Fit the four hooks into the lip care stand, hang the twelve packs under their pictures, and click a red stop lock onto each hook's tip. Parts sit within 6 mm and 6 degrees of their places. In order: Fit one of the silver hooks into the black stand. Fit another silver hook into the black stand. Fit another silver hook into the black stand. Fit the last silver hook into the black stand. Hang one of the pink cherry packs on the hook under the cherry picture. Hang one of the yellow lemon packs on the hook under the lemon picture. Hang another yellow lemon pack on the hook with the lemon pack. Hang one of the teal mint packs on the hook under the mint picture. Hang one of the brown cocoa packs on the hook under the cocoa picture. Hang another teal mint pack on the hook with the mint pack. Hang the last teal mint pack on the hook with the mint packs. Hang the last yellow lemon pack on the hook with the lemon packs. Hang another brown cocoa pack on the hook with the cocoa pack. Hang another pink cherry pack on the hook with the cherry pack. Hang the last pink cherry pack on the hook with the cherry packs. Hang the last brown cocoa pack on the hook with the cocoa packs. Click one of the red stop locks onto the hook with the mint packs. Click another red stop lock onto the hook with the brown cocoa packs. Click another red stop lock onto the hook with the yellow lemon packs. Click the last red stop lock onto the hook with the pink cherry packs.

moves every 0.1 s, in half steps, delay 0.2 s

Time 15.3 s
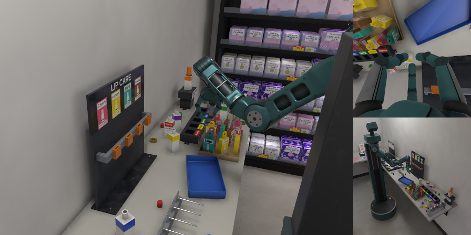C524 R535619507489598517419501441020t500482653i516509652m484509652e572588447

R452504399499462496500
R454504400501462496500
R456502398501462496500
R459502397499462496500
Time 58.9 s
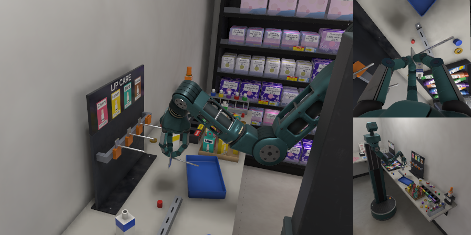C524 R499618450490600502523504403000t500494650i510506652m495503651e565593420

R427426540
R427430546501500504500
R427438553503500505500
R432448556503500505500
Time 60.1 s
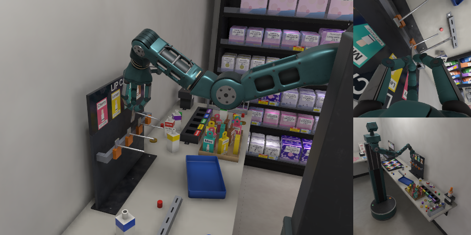C524 R470592470486599504523507403000t500494650i510506652m495503651e540562433

hold
R500502500
hold
R500500500
hold
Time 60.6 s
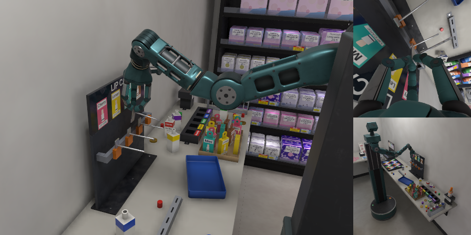C524 R470593470485599504523507403000t500494650i510506652m495503651e541562433

hold
B504500500
B514500500
B529500500
B543500500
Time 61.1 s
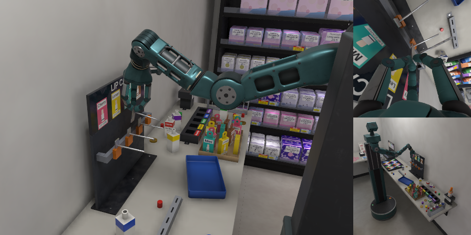C524 R470592471486599505523508403000t500494650i510506652m495503651e541562435

B554500500
B559500499
B559500499
B554500499
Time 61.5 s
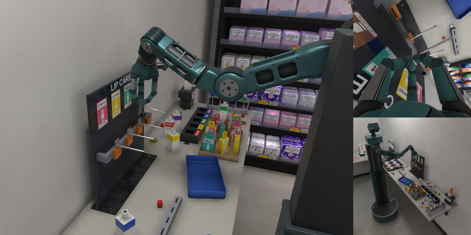C524 R475592489485599504523508403000t500494650i510506652m495503651e545562449

B545500500
B532500500
B516500500
hold
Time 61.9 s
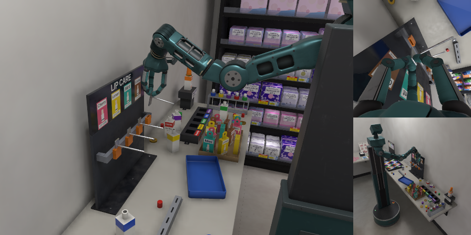C524 R481593512485599504523507403000t500494650i510506652m495503651e552562472

hold
hold
hold
hold
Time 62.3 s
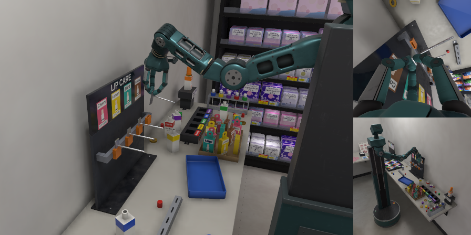C524 R482592513485599504523507403000t500494650i510506652m495503651e553562476

R502506507
R498530508
R495554509499502502500
R494550506
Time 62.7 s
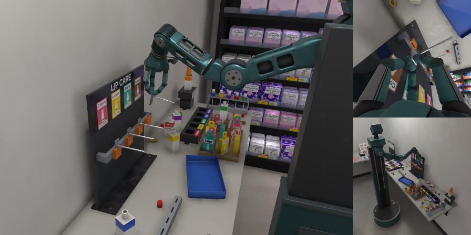C524 R482595514485599504523507403000t500494650i510506652m495503651e553563476

R492530504
R495512503
hold
hold
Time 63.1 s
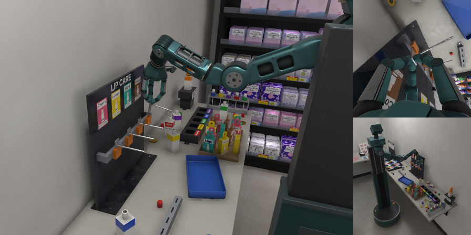C524 R480602515485599504522507403000t500494650i510506652m495503651e554564476

hold
hold
hold
R499504496
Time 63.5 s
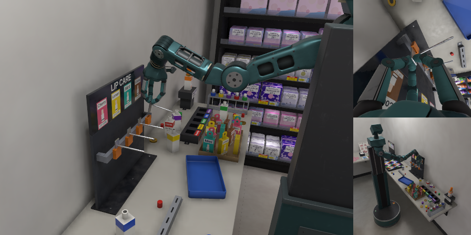C524 R480603515484599504522507403000t500494650i510506652m495503651e554564476

R499510491501498498500
R499514489
R497512489
R498512493
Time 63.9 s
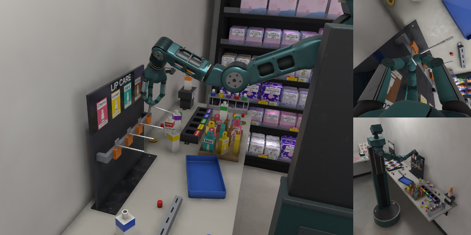C524 R480605513485599504523507403000t500494650i510506652m495503651e554564475

R499512497
R502512501
R500512500
R496512501
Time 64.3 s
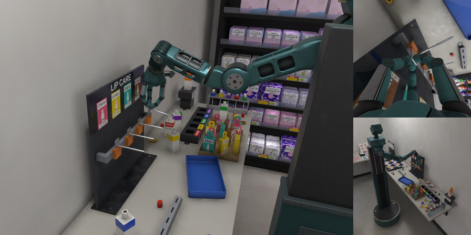C524 R480607513485599504523508403000t500494650i510506652m495503651e554565475

R491512501
R491516501
R491520501
R493524502i466480470
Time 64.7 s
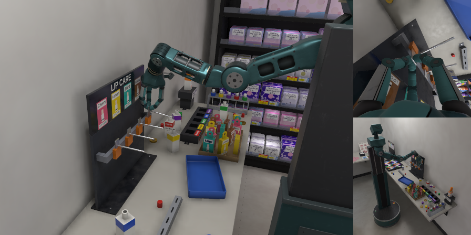C524 R479609513485599504523508403000t500494650i510506652m495503651e553564475

R496524501
R498520499
R498512499
hold
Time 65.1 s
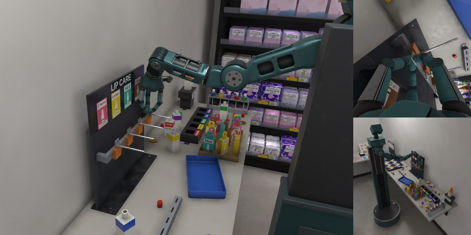C524 R478613513486599504523507403000t500494650i510506652m495503651e553563475

hold
Rt500523483i467481470m531482471
Rt500516489i474485480m523487481
Rt500502497i490494493m506497494
Rt500491502i503502500m493504501
Rt500490502i504502500m491505501
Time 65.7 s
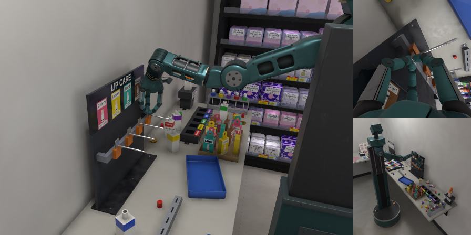C524 R477614513486599504523507403000t500493650i510506652m494503651e553563475

Rt500491502i504502501m490505502
R500500500502500501500t500496501i504502501
Rt500500501m498501500
Rt500501500m501499500
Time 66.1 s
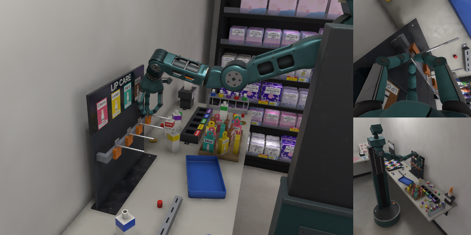C524 R477614513485599505523508403017t500483652i514508652m485509652e553563475

Ri502501501
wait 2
R500494500
R503484499i502501502
R507472498i501500501
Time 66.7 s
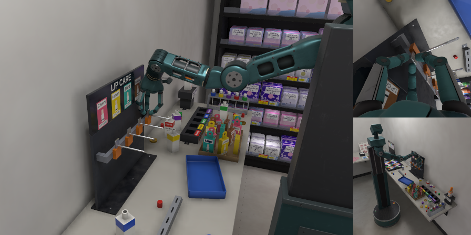C524 R477614513485599505523508403017t500484652i514508652m486508652e553563475

R518468495i499499500
R544468486i498499499
R570474482t500497500i501501499m498501500
R587484489t500496500m497502500
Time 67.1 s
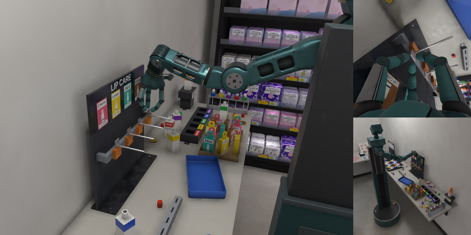C524 R479609513485599505523508403018t500484652i516509653m486508652e554565474

R591490503499500497500
R592500520497502495500i502501500
R592508535498502493500
R591514545496502492500
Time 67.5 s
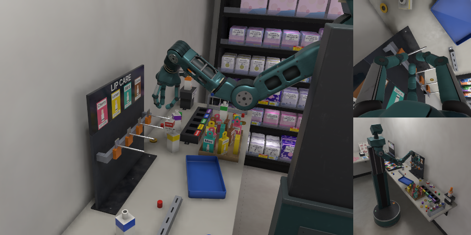C524 R498605511485599505523508403023t500480652i517510652m483510652e567582473

R589518551496502492500
R589524557498502493500
R586528560498502493500
R581532563499504491500
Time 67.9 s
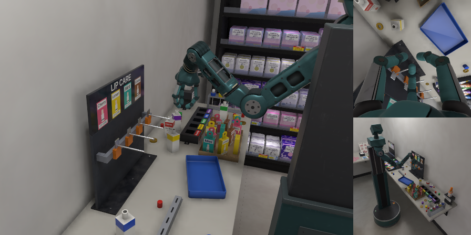C524 R515607519489599503522505403024t500480652i518510652m483510652e575588477

R577536564499504491500
R571540562498504493500
R565542560498502493500
R559546554500502494500
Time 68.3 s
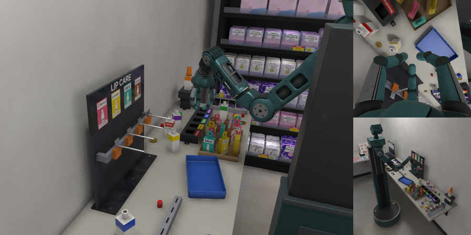C524 R533614532495600502520503402024t500480652i518510652m483510652e585592482

R550546547499502496500
R541548538499502496500
R528550530
R514552515
